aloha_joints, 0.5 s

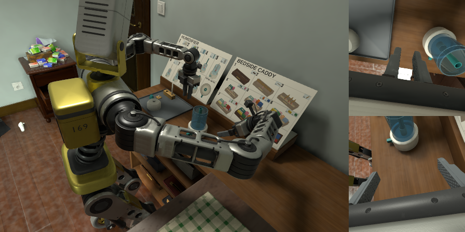R joints 85 46 -95 73 -44 71 95, 507 -165 148, -12 72 -69, 99 16 0, 110. L joints 92 33 -89 94 92 -91 69, 468 122 169, 1 0 -100, 14 -99 1, 23. Torso joints 386. Base. Camera -99 -660 759, 43 67 -60, 87 -50 6
[1.607, 0.570, -1.562, 1.642, 1.599, -1.590, 1.213, 0.21, 1.476, 0.810, -1.651, 1.271, -0.766, 1.243, 1.662, 1.00, 0.386, 0.000, 0.000, 0.000]

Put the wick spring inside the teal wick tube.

[1.529, 0.932, -1.617, 1.748, 1.530, -1.496, 0.959, 0.21, 1.476, 0.809, -1.651, 1.271, -0.767, 1.243, 1.661, 1.00, 0.386, 0.000, 0.000, 0.000]
